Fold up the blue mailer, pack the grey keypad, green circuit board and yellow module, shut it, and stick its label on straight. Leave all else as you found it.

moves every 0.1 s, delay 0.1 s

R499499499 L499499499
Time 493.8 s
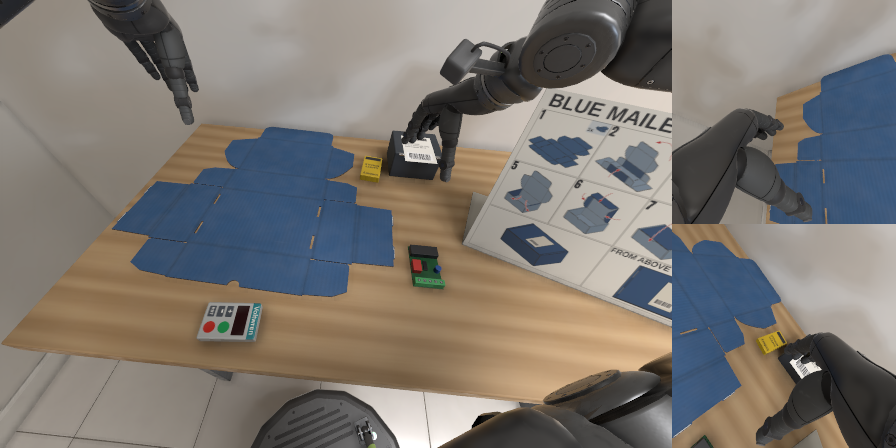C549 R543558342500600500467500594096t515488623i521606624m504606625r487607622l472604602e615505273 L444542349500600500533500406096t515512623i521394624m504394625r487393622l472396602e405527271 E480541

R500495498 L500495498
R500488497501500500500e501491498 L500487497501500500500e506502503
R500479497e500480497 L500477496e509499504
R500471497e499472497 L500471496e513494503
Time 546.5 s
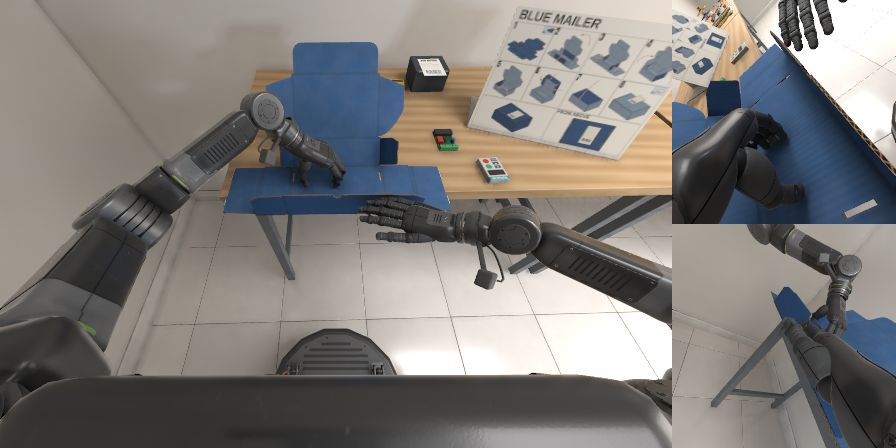C558 R534620317467593515414464537030t556604574i527643597m504653602r483644597l463622586e631575253 L490618357500600501400500499061t515490624i520413625m503414624r488413622l473411609e414581304 E500555

R502497533495501490500r500501500l495502496 L496515498
R502504531496501490500l495502496
R502508524496500492500l496501498
R501502504498500497500l501498503
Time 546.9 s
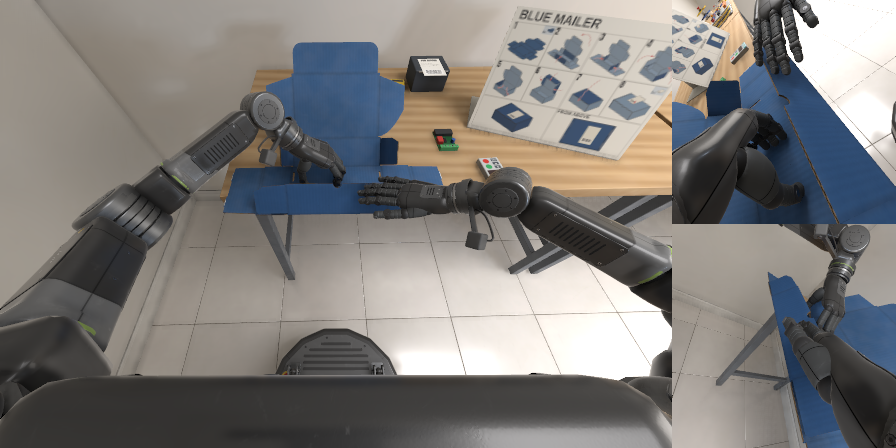C558 R536619328479597510411477539030t556604574i527643597m504653602r485646597l458627580e626578264 L490618357500600501400500499061t515490624i520413625m503414624r488413622l473411609e414581304 E500555

R502494483499499501500r496500500l503496506
R504492469500499502500r496500500l502497504
R505496465500499502500r496500500l501498502 L496514498
R509509465r496500500l501497503
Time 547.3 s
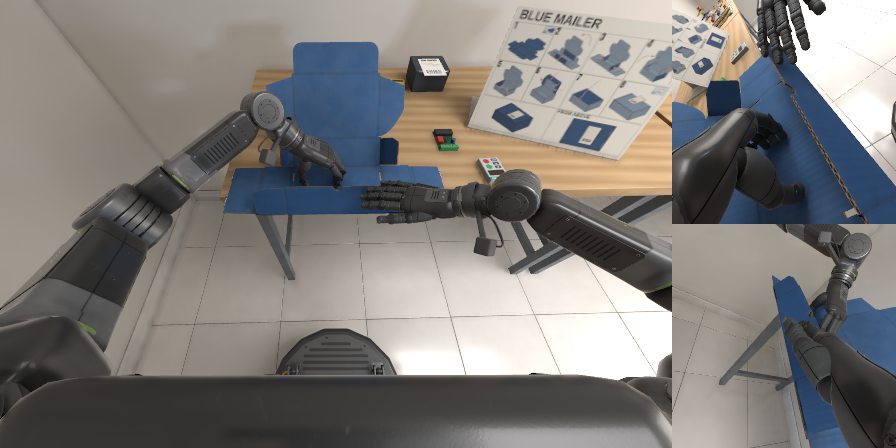C558 R537616321478597510410476537030t556604574i527643597m504653602r483646596l459625582e628576261 L490618357500600501400500499061t515490624i521413625m503414624r488413622l473411609e415581303 E500555

R514519467498499499500l501497504
R524524473498499499500r496499501l502495506
R532522480498498500500r495498502l502495507
R539517490499497503500
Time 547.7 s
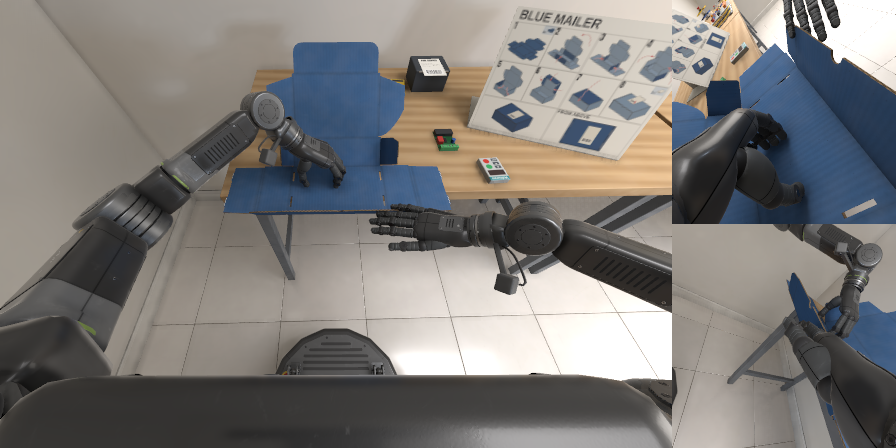C558 R544622309478597511410476535030t556604574i527643597m504653602r483645597l460624584e634568250 L490618357500600501400500499061t515490624i520413625m503414624r488413622l473411609e415581304 E500555

R543513496500495505500r497500499l502497504e506478479
R544512504501495506500r497500499e503489484
R538516516501494506500r497500499e498513494
R529519530501494505500r497500498
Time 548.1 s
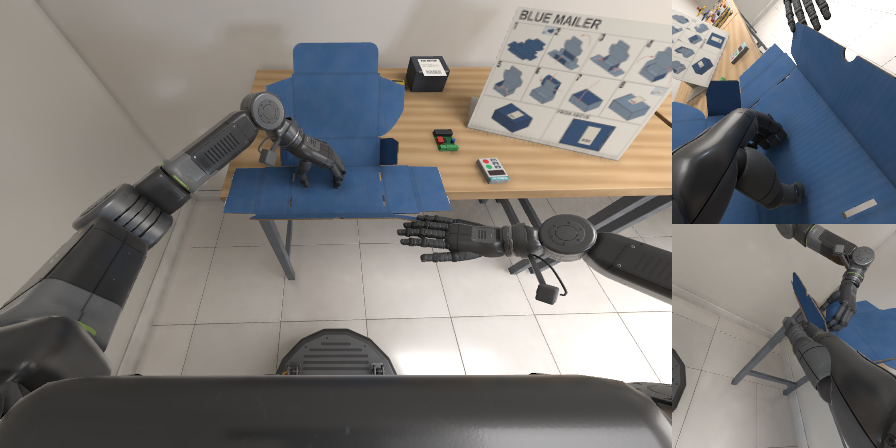C558 R560627308471595510409469528030t556604574i527643597m504653602r482643599l459623584e637559242 L490618357500600501400500499061t515490624i520413625m503414624r488413622l473411609e415581304 E500555

R514514539500496503500r497500498l502496504
R502504541499497501500r500501499l500499500
R493495540499496500500r502501500l499502498 L496514498
R488490539500494499500r502500501l499503497
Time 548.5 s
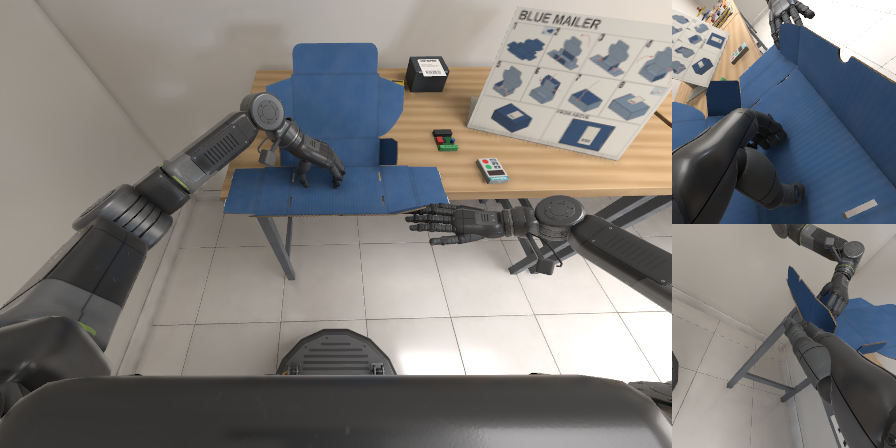C558 R565632322466594508409465522030t556604574i527643597m504653602r481644597l461620588e632574246 L490618357500600501400500499061t515490624i520413625m503414624r488413622l473411609e414581303 E500555

R482487539500491499500r501499501
R477486537500487499500r500500501
R471488533500485500500r500502499
R467491528500484500500
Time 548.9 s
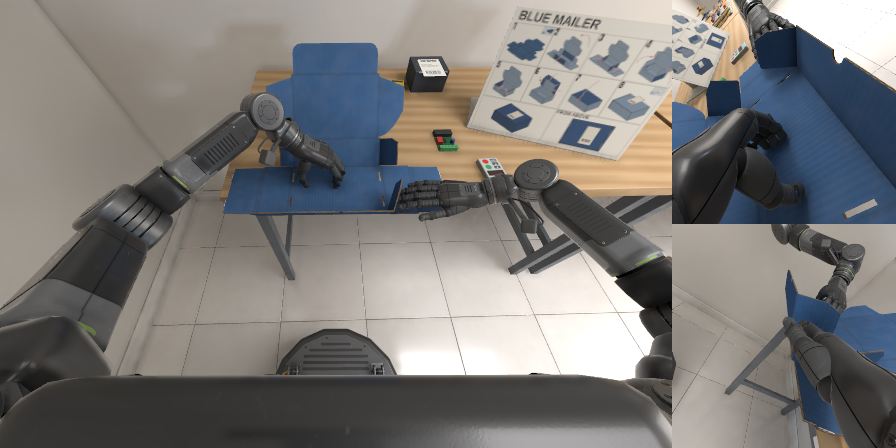C558 R558627336466594503406466508029t556604574i527643597m505652604r483644599l460623585e624584262 L490618357500600501400500499061t515490624i520413625m503414624r488413622l473411609e414581303 E500555

R464496519500486499500m499502498
R468499511500488499500m499502498e477504530
R491501504500496500500m499502498
R519500501500504501500m500499500
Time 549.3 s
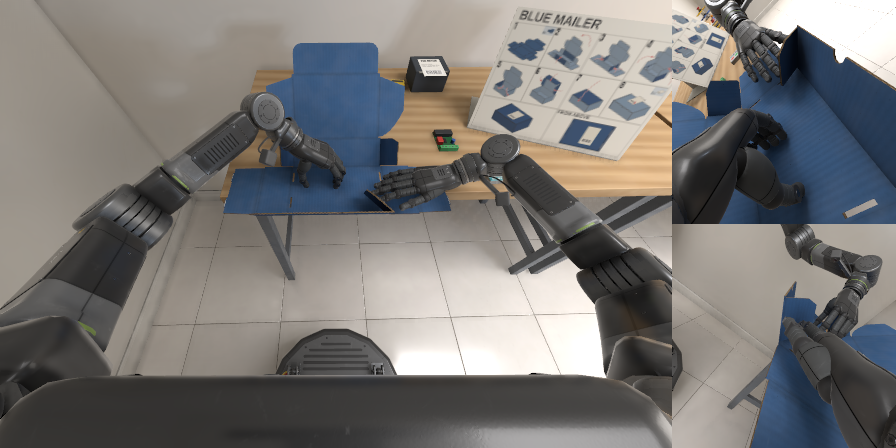C558 R546625343466594497407466491030t556604574i526643597m504654601r483645598l460623585e612588278 L490618357500600501400500499061t516490624i521413625m504414624r488413622l473411609e415581303 E500555

R543498498500510503500m500499501
R553495495500513504500
R556486492501515506500
R555476489501515508500e531479460
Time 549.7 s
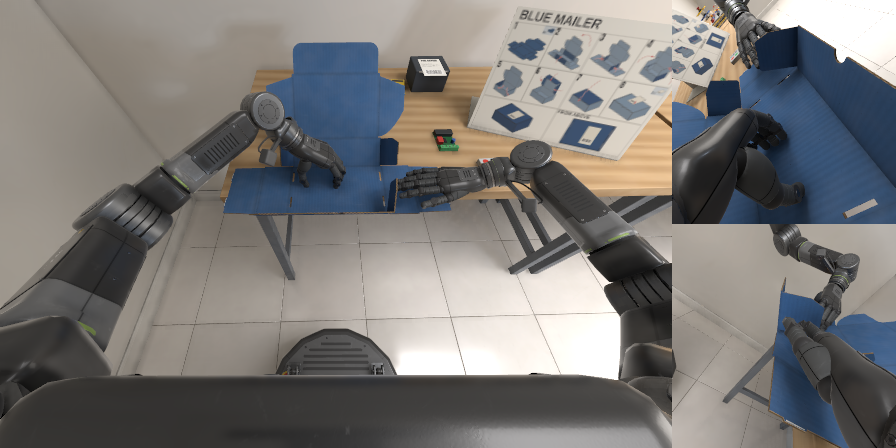C558 R562624342462592502408462504030t556604574i527644597m504653602r483645598l460623585e618586271 L490618357500600501400500499061t516490624i521413625m504414624r488413622l473411609e414581303 E500555

R549469489501514509500
R541471491501512509500
R524481495501508506500
hold
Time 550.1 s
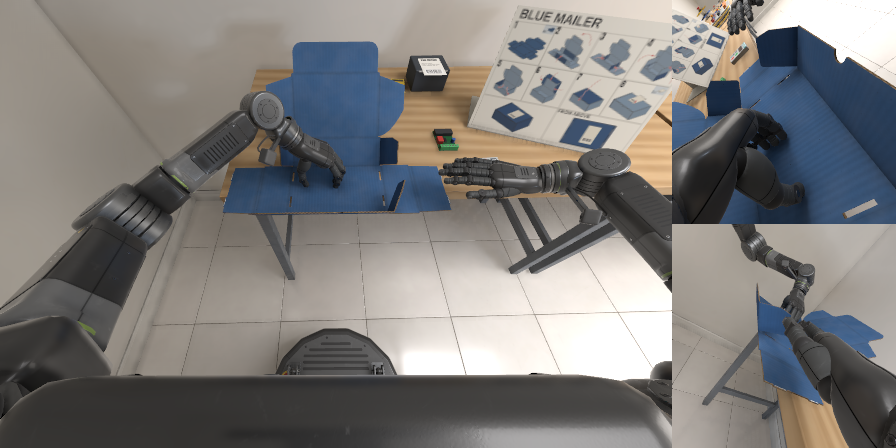C558 R581613338452587512415450520030t556604574i527644597m504653602r483645598l460623585e628578257 L490618357500600501400500499061t515490624i521413625m504414624r488413622l473411609e414581303 E500555

hold
R498500501
hold
hold
hold
R499499500
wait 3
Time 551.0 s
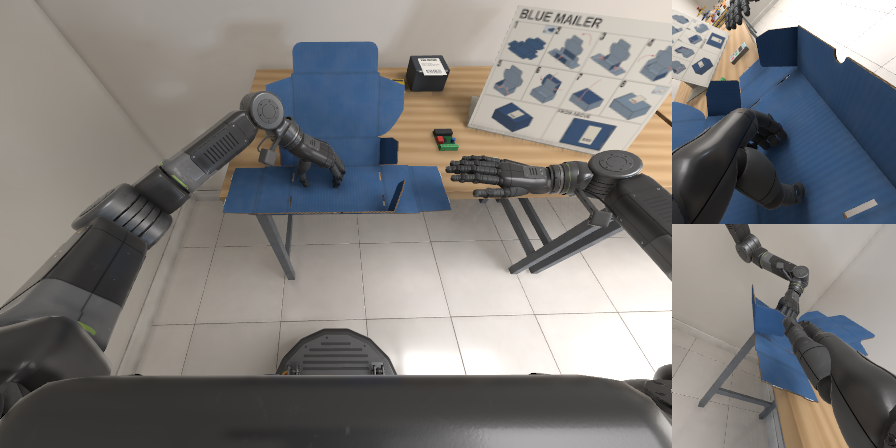C558 R581612338451586513416450521030t556604574i527644597m504653602r483645598l460623585e630576255 L490618357500600501400500499061t515490624i521413625m504414624r488413622l473411609e414581303 E500555

Rt503499501i500498502
Rt518481511i498490510m500493506r500498502
Rt521453530i497482517m500479516r501492508l502497504
Rt499426542i496474520m500467518r503478517l505492510
Rt456412539i496475517m500467514r504474517l509484515
